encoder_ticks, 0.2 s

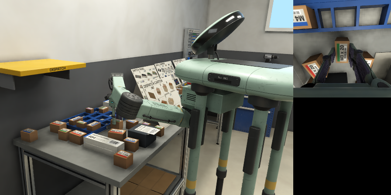R joints -81 106 78 112 71 95 -48, 630 166 63, 0 0 -100, 24 -97 0, 35. Torso joints 592. Base. Camera -405 926 553, 70 -67 -26, -68 -73 4
1125,3250,2930,3322,2855,3131,1506,35,592,0,0,2048

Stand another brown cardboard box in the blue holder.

1137,3283,2892,3279,2815,3167,1525,27,592,0,0,2048
